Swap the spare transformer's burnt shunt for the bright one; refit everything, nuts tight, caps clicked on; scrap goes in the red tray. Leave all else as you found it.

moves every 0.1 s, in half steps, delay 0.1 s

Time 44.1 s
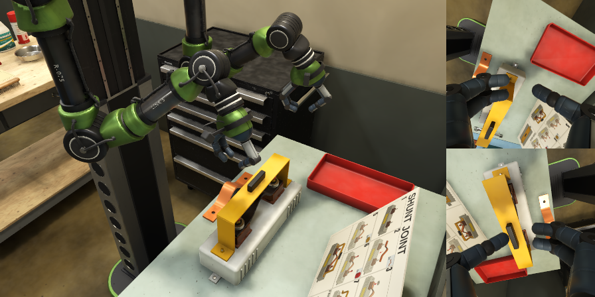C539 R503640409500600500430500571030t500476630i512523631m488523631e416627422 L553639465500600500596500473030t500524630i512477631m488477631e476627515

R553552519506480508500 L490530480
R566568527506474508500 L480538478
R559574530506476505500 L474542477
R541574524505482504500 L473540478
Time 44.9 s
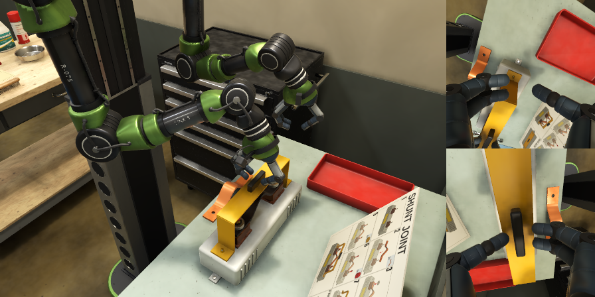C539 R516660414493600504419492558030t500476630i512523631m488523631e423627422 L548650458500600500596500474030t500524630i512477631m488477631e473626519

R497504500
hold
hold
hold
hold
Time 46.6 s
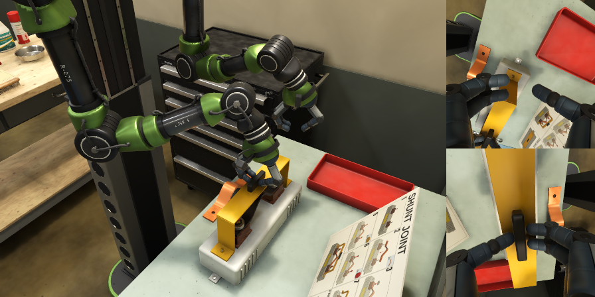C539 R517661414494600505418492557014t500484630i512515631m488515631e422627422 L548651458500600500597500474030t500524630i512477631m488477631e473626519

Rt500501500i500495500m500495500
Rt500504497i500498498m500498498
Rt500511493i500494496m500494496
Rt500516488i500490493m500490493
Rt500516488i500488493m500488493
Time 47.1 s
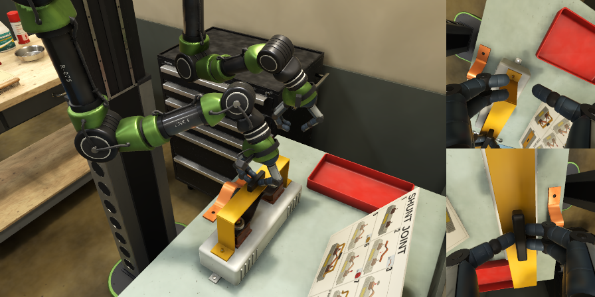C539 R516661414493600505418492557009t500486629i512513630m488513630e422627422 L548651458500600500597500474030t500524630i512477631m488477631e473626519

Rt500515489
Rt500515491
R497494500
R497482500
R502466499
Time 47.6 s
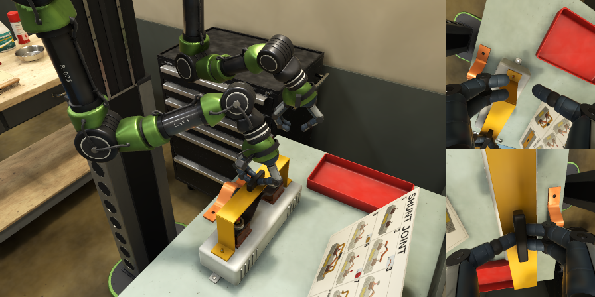C539 R516661414493600505418492557008t500488628i512513630m488513630e422627422 L548651458500600500597500474030t500524630i512477631m488477631e473626519

R513462490
R530466479
R555486460
R578508444
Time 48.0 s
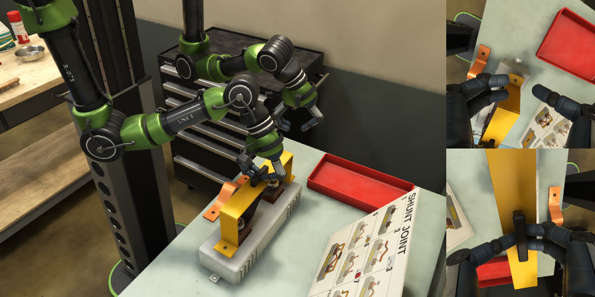C539 R519655412494600505418492557008t500488628i512513630m488513630e426626422 L547651458500600500597500474030t500524630i512477631m488477631e473626519

R594524432
R596534431
R580556443
R556578459
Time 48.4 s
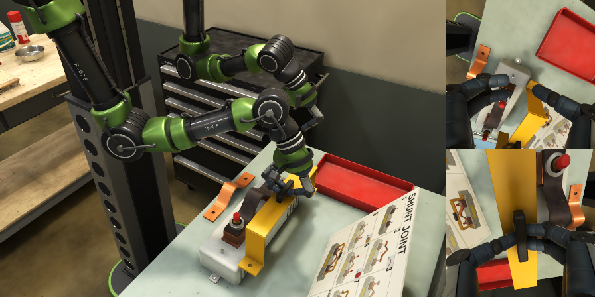C539 R535660401493600505419491557008t500488628i512513630m488513630e440624419 L548651458500600500597500474030t500524630i512477631m488477631e473626519

R528586478
R510580490
R499562498
R498546501
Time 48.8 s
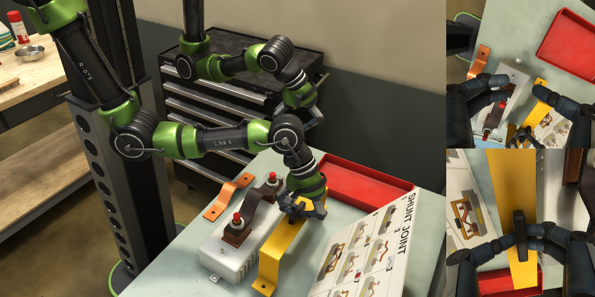C539 R541674396493600505419491557008t500488628i512513630m488513630e445622417 L548651458500600500597500474030t500524630i512477631m488477631e473626519

R498526501
hold
hold
hold
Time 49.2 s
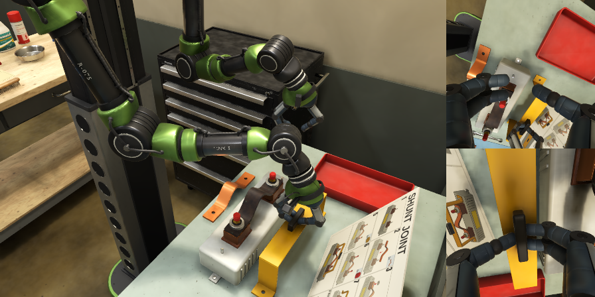C539 R541679396493600505419492557008t500488628i512513630m488513630e445622417 L548651458500600500597500474030t500524630i512477631m488477631e473626519

hold
Rt500511493i500490495m500490495
Rt500504498i500496499m500496499
Rt500499500i500501500m500501500
Rt500498500i500502500m500502500
Rt500497499i500503499m500503499
Rt500497499i500504499m500504499
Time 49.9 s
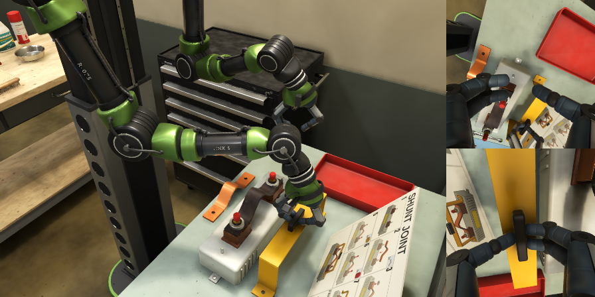C539 R541678396494600505419492557012t500485629i512514630m488514630e445622417 L548651458500600500597500474030t500524630i512477631m488477631e473626519

Rt500491500i500508500m500508500
hold
Rt500495501
hold
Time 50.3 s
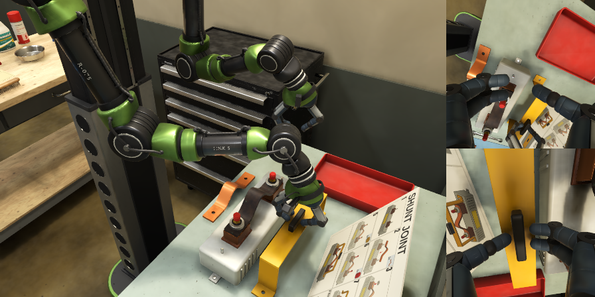C539 R541678397494600505419492557026t500478629i512521630m488521630e445622417 L548651458500600500597500474030t500524630i512477631m488477631e473626519

R498496501 L496500498500502500500t500499500
R497480500t500503499i500498500m500498500 L490504487500504500500t500497498i500502499m500502499
R490462500t500502500 L478510472500508503500t500499500i500501500m500501500
R460454498500502500500t500504498i500497499m500498499 L462518448501516504500t500497499i500503499m500503499
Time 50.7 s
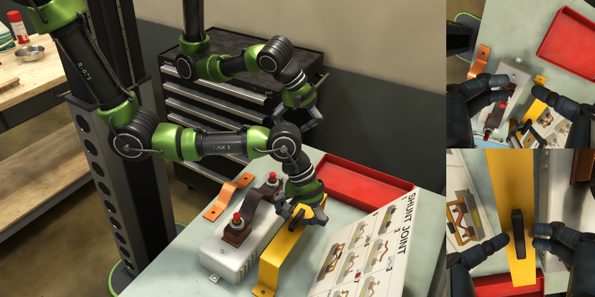C539 R541677397494600505418492557027t500477629i512522630m488522630e445622417 L547651457500600500596500473027t500522629i512478630m488478630e473626519

R425458498499506498500t500500501i500500501m500500501 L449526428502522506500t500494498i500504499m500504499
R392466495499508498500i500500501m500500501 L440532413502526506500t500500501i500500501m500500501
R372472495500510500500t500499501 L435536406502526506500t500502501i500499501m500499501
R364476494500510500500 L437544409502526506500
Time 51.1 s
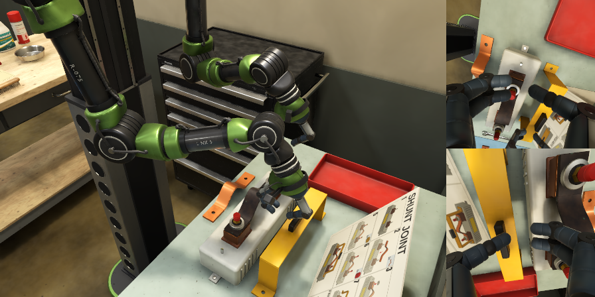C539 R529670396495600504420493560026t500478630i512521631m488521631e435625419 L539656445497600502592503461023t500520629i512480630m488480630e476627518

R367480495500508500500 L445554419502524506500
R391496496498506501500 L463564445
R419514497500506503500 L479566473498508504500
R456532499 L492560493
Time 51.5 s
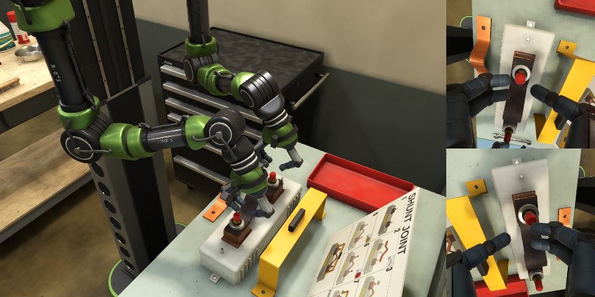C539 R508668395495600504423494564026t500478630i512521631m488521631e415627422 L530666432495600504586507450025t500522629i512479631m488479631e479627513

R480538500 L498548501
R494530502500500500500 L500528503
hold
R498504501
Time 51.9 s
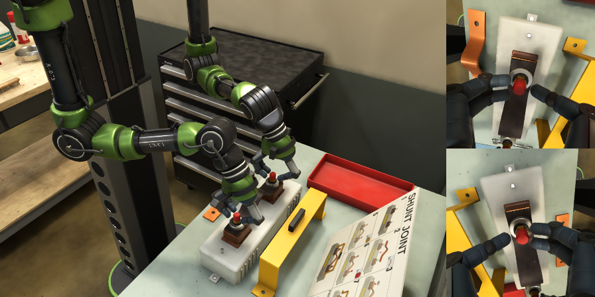C539 R504673395495600505424493565026t500478630i512521631m488521631e410627423 L530673432494600503586507449025t500522629i512479631m488479631e479627514

L498500501
hold
hold
hold
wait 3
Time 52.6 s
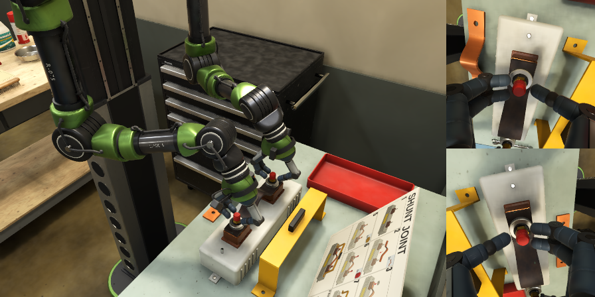C539 R504673395495600505424493565026t500478630i512521631m488521631e410627423 L530674432494600503586507449025t500522629i512479631m488479631e478627515

R500500503
R501500504t500504500i500495500m500495500 L500498500t500496500i500504500m500504500
Rt500505500 Lt500495500i500505500m500505500
Rt500505500i500495500m500495500 L501500502i500505500m500505500
Rt500505500i500495500m500495500 Lt500495500i500505500m500505500
Rt500505500i500495500m500495500 Lt500495500i500505500m500505500
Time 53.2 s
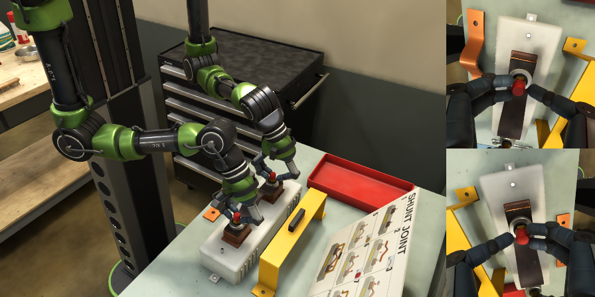C539 R504674395495600505424493565017t500483630i512516631m488517631e410627423 L530674431494600503586507449017t500518629i512483631m488483631e479627515

Rt500505500i500495500m500495500 Lt500495500i500505500m500505500
Rt500501500i500500499m500494500 Lt500495500i500500499m500501500
Rt500504498i500497498m500497498 Lt500494496i500505497m500505497
Rt500511492i500491495m500493495 Lt500488491i500511494m500510494
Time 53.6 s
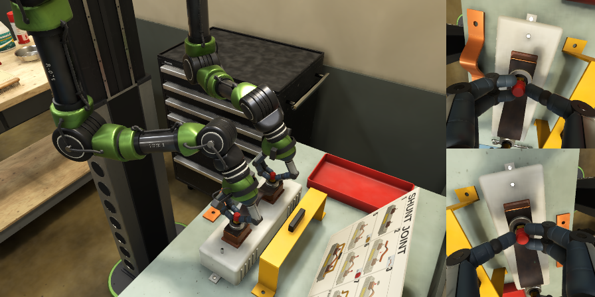C539 R504674395495600505424493565009t500486630i512513632m488512632e410627423 L530674432494600503586507449009t500513630i512486631m488487631e479627515

Rt500514490i500488494m500491494 Lt500483486i500516491m500514491
Lt500485488
Rt500512492 Lt500484489m500514492
Ri500487494
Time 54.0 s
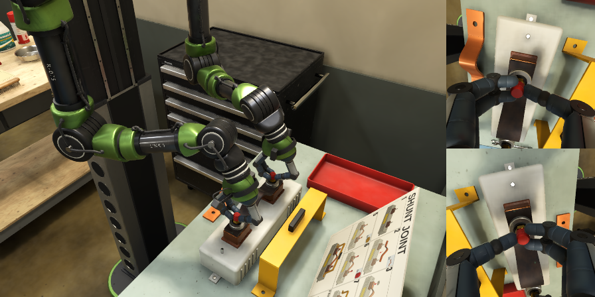C539 R504674395495600505424493565007t500488628i512514631m488511631e410627423 L530674432494600503586507449005t500511627i512489630m488489630e479627515

Lt500486490i500512493m500512493
Lt500485490i500513493m500513493
Lt500485489m500513492
hold
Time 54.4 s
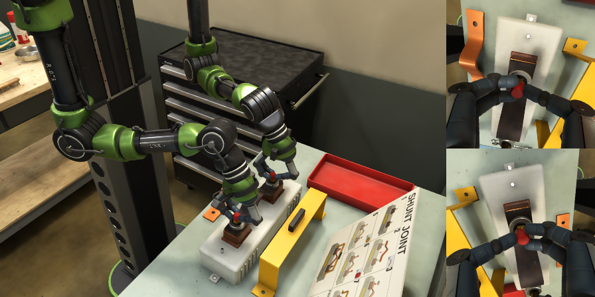C539 R504674395494600505424493565007t500488628i512514631m488511631e410627423 L530674432494600503586507449005t500511627i512489630m488489630e478627515

hold
R497496502 L497492500
R496494501 L497490500
R496492501 L497488500
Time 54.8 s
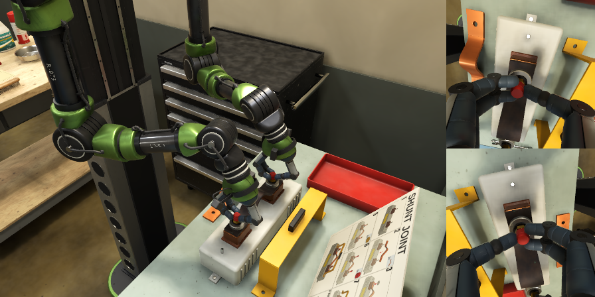C539 R504674395494600505424493565007t500488628i512513631m488511631e410627423 L530674432493600503586507449004t500510627i512489630m488489630e478627515

R496488501t500514491i500486492m500489493 L496490501t500487492i500512493m500512493
R497484502t500514491i500485491m500488492 L496486501t500486491i500513492m500514492
R498482501t500511495i500488493m500489493 L497482500
R497470500t500510495 L498470501
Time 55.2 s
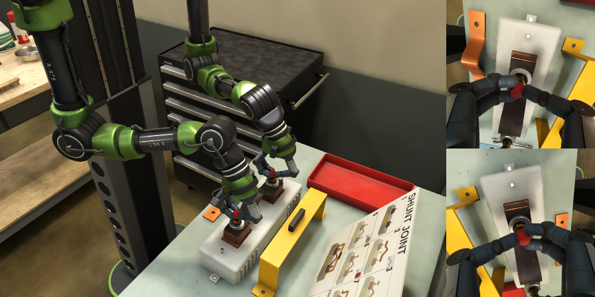C539 R504672395495600505424493565005t500490627i512512631m488511631e410627423 L530672432494600503586507449004t500510626i512489630m488489630e479627515

R494464495 L503464508t500488493i500511494m500512493
R480490475t500511494i500487492 L516492528
R464528454 L534530550
R452564438 L544564567
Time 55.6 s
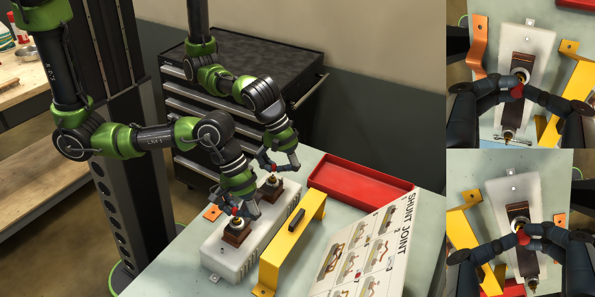C539 R502668393495600505424493565005t500489627i512512631m488511631e410627423 L532669434494600503586507449004t500510627i512489630m488489630e479627514

R450576435 L546574568
R462570451t500512493i500486491m500488491 L533568553
R477556470t500514492i500485490m500486490 L519556531t500485490i500513492m500514491
R490534487i500484490 L508536514
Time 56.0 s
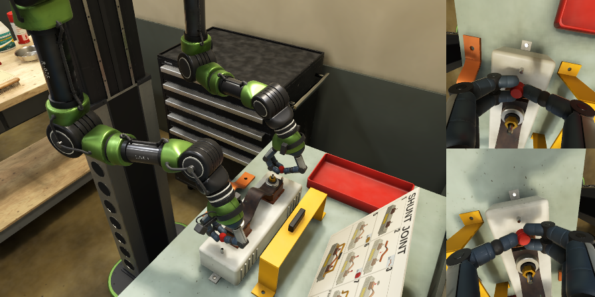C539 R495680383495600505424493565005t500489627i512512631m488511631e406626426 L539680444493600503586507449004t500510627i512489630m488489630e475626519

hold
R498504501i500484489m500485490 Lt500486491
hold
hold
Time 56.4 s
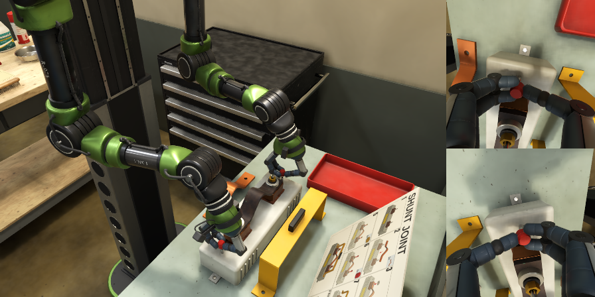C539 R495684382495600505424493565005t500490627i512512631m488511631e406626427 L540684445494600503586507449004t500510626i512490630m488489630e474626519

hold
R498500501 L498502501
R498504501 L498506501
R498508501 L498510501
R498510501 L498510501
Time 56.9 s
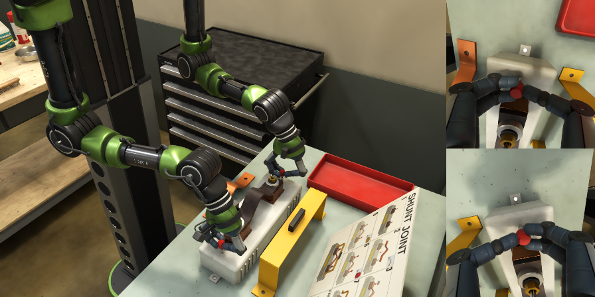C539 R495684382495600505424493565005t500490627i512512631m488511631e405626427 L540684445494600503586507449004t500510626i512490630m488489630e474626519

R498512501 L498512501
R498512501 L498512501
R498512501t500513493m500485489 L498512501
R498512501 L498512501
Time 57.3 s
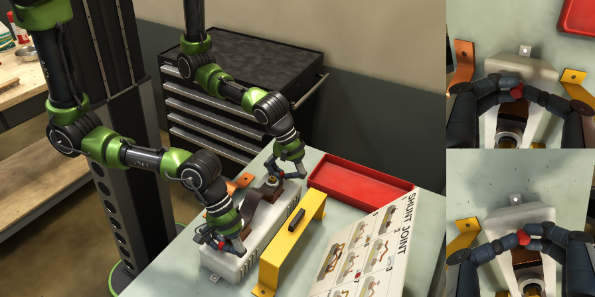C539 R495686382495600505424493565005t500490627i512512631m488511631e405626427 L540686445494600503586507449004t500510626i512490630m488489630e474626519

R498512501 L498512501
R498512501 L498512501
R498510501 L497510500t500488493i500511494m500514492
Lt500487492i500512493m500514491
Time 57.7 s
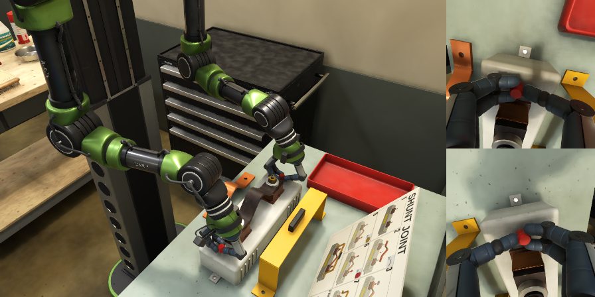C539 R495688382495600505424493565005t500490627i512512631m488511631e406626427 L540689445494600503586507449003t500510626i512490629m488489630e474626519

Lm500515491
R498504501 Lt500486491
Rt500512494i500484489
hold
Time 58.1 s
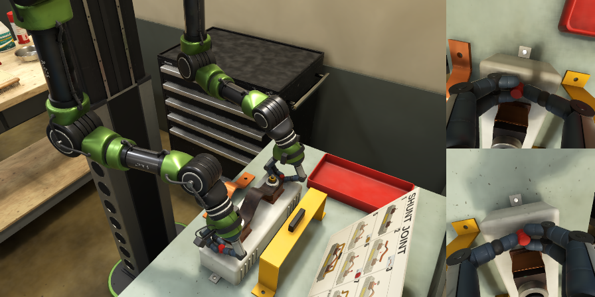C539 R495689382495600505424493565005t500489627i512512631m488511630e406626427 L540689445494600503586507449004t500510627i512490629m488489630e474626519

R498500501
hold
hold
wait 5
Rt500512495m500485490 Lt500487492m500514491
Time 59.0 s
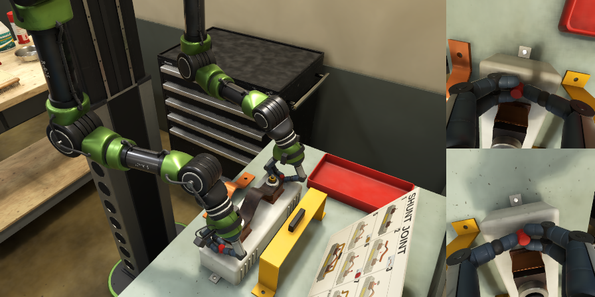C539 R495689382495600505424493565005t500489627i512512631m488511630e406626427 L540689445494600503586507449004t500510627i512490629m488489630e474626519

Rt500506498i500492495m500492495 Lt500494496i500506497m500507496
Rt500500499i500499500m500499500 Lt500501500i500501500m500501500
R498498501t500499499i500502500m500502500 Lt500501500i500499500m500499500
Rt500498499i500503500m500503500 Lt500502500i500498500m500497500
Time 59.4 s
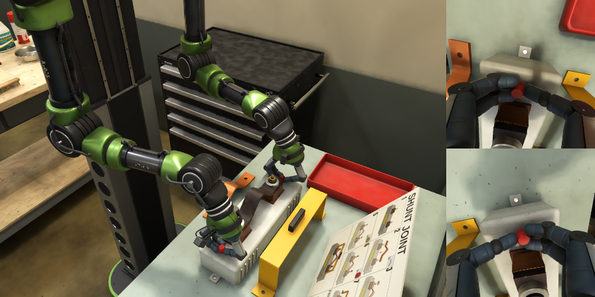C539 R495689382495600505424493565007t500487628i512513631m488511631e406626427 L540689445494600503586507449007t500512627i512488630m488488630e474626519

Rt500497499i500504499m500504499 Lt500502499i500497499m500496499
Rt500491500i500509499m500510499 Lt500509501i500491500m500491500
Rt500490502i500509500m500510500 Lt500512501i500489500m500489500
Ri500506500m500507500 Lt500508502m500492501
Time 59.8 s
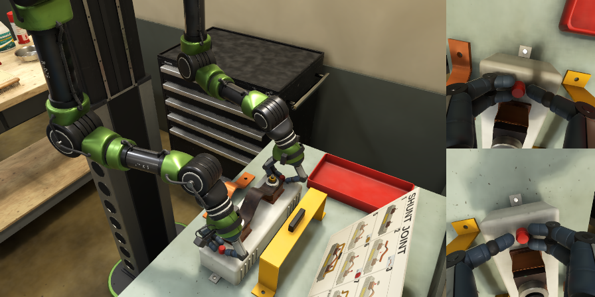C539 R495688382495600505424493565021t500481628i512519630m488518630e406626427 L540689445494600503586507449019t500518628i512482630m488482630e474626519

Rt500497501i500502500 Li500496500m500497500
Rt500500501i500499500m500499500 Li500500501
R498490501t500502500 L500488503t500499500i500501500m500501500
R498476501t500507497i500495498m500495498 L498470501t500492497i500506498m500506498
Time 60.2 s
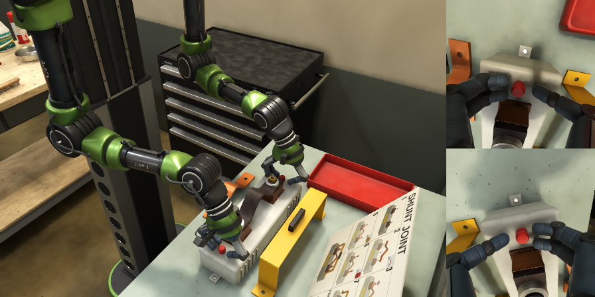C539 R495688382495600505424493565029t500477629i512523631m488522630e406626427 L540689445494600503586507449030t500524629i512477631m488476630e474626519

R505456514499500498500t500503499i500498500m500498500 L492444493499500498500t500486493i500511496m500511496
R516438531498500497500t500507497i500495498m500495498 L482420481499500496500t500484491i500513495m500513495
R529424551495500494500t500498502i500500501m500500501 L468412462498500494500t500501502i500500501m500500501
R540418565494500492500 L452418441497500492500t500510507i500494504m500494504
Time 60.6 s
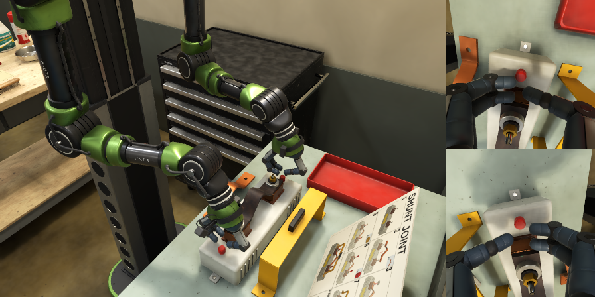C539 R496681385496600504424495565018t500483627i512519629m488518629e405626426 L538680443495600503586505449005t500509622i512487627m488487626e474626520

R539436563495500494500 L449444438494500492500i500493504
R532468551496500495500 L457476448495500494500t500506503
R519500531498500497500 L473506468
R508522517 L486526485
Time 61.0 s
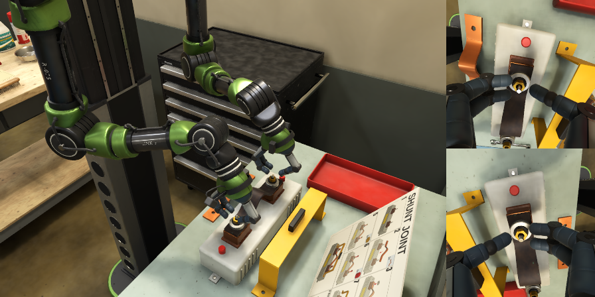C539 R503672394500600500424499565023t500479630i512520631m488519630e406626424 L531671433500600500586500449023t500521630i512481631m488481631e477627518

R502524506 L495526496
R498518504 L496518501
hold
hold
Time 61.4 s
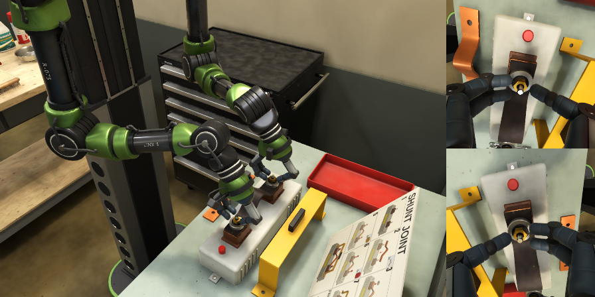C539 R504675396500600500424500565023t500479630i512520631m488519630e406626424 L530675432500600500586500449023t500521630i512481631m488480631e477627518

hold
R522498528 L519498534
R541498546 L536498553
R539496518 L538498526
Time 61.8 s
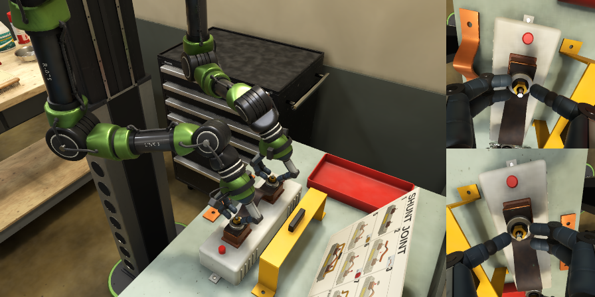C539 R505675398500600500424500565023t500479630i512520631m488519630e406626424 L531675434500600500586500449023t500521630i512481631m488480631e477627519

R514498469 L522498473
R472498428 L484500427
R435500424 L450498412
R423500453i500493498 L432498436m500508498
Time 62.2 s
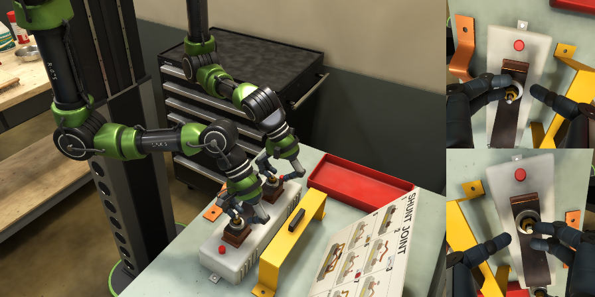C539 R507675394500600500424500565026t500479630i512525632m488519630e410627423 L533675431499600500586500449027t500521630i512480631m488473633e477627516

R431502493 L433498476m500506498
R476502544i500499500 L465502537m500502499
R520500578 L505500582
R561498579 L546498588m500499500
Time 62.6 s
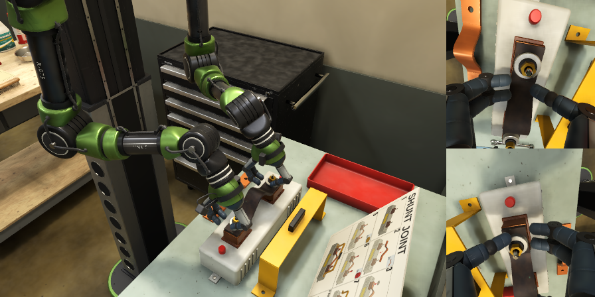C539 R498675393500600500424500565023t500479630i512520631m488520631e401626426 L525675429500600500586500449024t500521630i512480631m488481630e478627517

R577496554 L568498564
R558506503 L558508516
R525500450 L534502456
R473500420 L489498417
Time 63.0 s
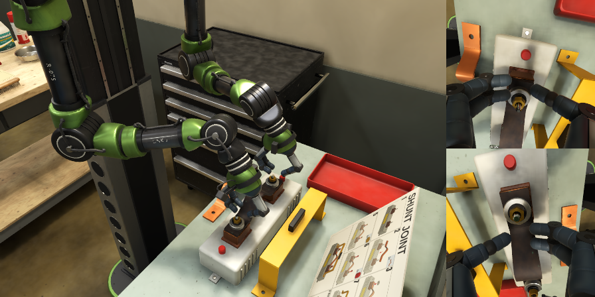C539 R509675400500600500424500565024t500479630i512520631m488520631e409627423 L535675437499600499586500449024t500521630i512480631m488480630e474626521

R435500419 L449496408
R417502448i500493498 L428496430m500506500
R427502491i500495498 L430498478m500508498
R473502544i500498499 L464500535m500503500
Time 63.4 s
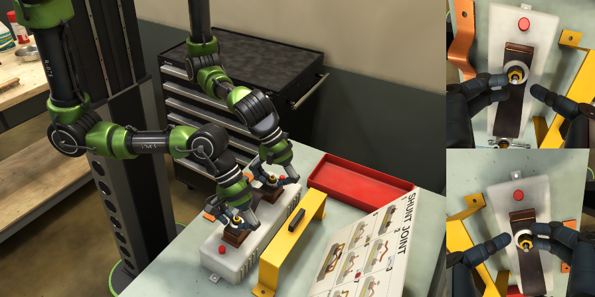C539 R500675390500600500424500565025t500479630i512521631m488521631e406626425 L528675426500600499586500449026t500521630i512478631m488479631e479627514

R521500580 L505500582m500501500
R561496579 L547500590m500499500
R579496553 L569500566
R559506505 L559508517t500498500
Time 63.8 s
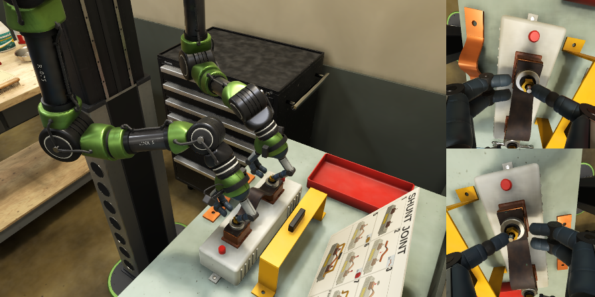C539 R503674399501600500424501565025t500478629i512520630m488520631e403626424 L529674435500600500586500449025t500522629i512480631m488480631e475626521

R526500452 L535500457
R473498420 L488496416
R435500419 L447498409
R415502447 L427496432m500507499
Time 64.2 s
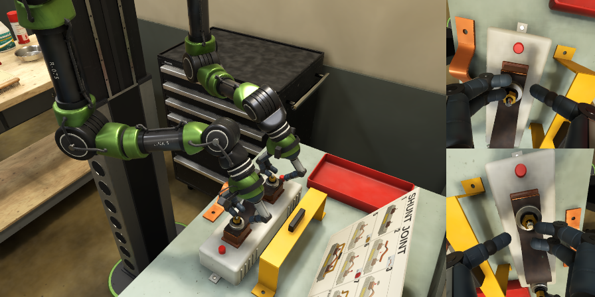C539 R507675395500600500424500565027t500479630i512526632m488520631e411627423 L534675432499600500586501449028t500521629i512480631m488472632e477627517

R429502490 L432498477m500507498
R473502544i500499500 L467498539m500502499
R523500581 L507500583
R563498581 L547500590
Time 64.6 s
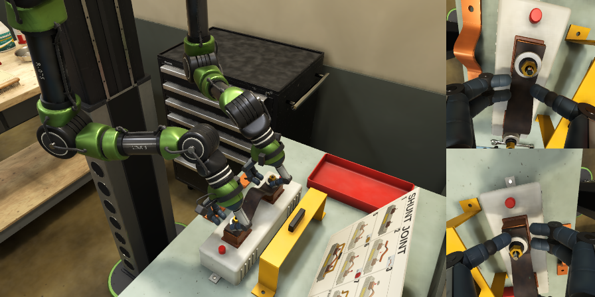C539 R498675393500600500424500565024t500479630i512520631m488520631e401626426 L525675429500600500586500449024t500521629i512480631m488480630e478627517

R579496553 L569500566
R559504507 L558508519
R524498453 L534500459
R471498421 L488498416
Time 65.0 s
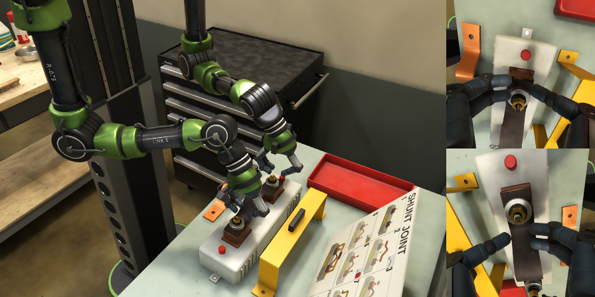C539 R509675400500600500424500565024t500479630i512520631m488520631e409627423 L535675437499600499586500449024t500521629i512480631m488480630e474626521

R432500419 L449498408
R421500450 L430494433m500506499
R434500493i500495498 L433498479i500502499m500506499
R478500547i500498499 L468500540m500502500
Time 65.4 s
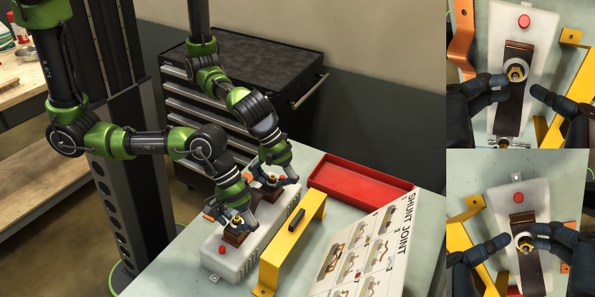C539 R500675390500600500424500565025t500479630i512521631m488521631e405626425 L528675426500600500586500449025t500521629i512478631m488479631e479627514

R523500581 L508500585
R560498580 L547498590
R576498552 L567500567
R559500507 L556504517
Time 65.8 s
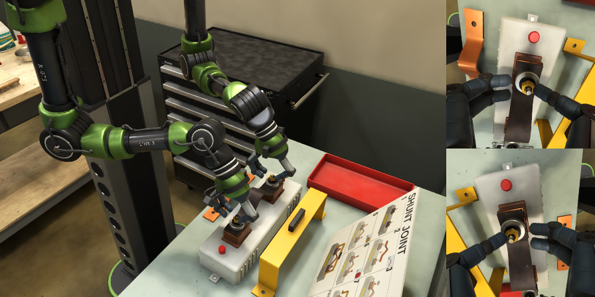C539 R503675399501600500424500565028t500475631i512520630m488520631e403626424 L529675435500600500586500449027t500524631i512480631m488480631e475626521

R526496455 L534498459
R473498422 L487498419
R435500416 L450498407
R425500437 L437496422
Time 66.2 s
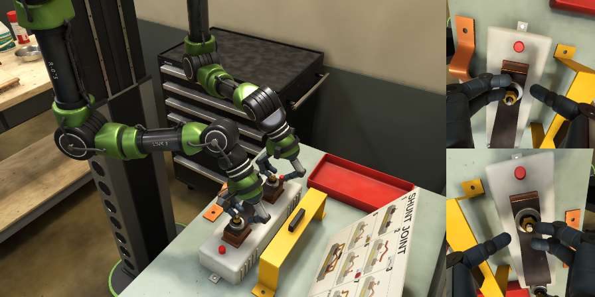C539 R507675395500600500424500565027t500479630i512526632m488520631e410627423 L534675432499600500586501449028t500521630i512480631m488473632e477627517

R443500469 L447498458m500506498
R489502519i500499500 L485500514i500504499m500502499
R526500553 L519500556i500501500
R537498555 L527500560
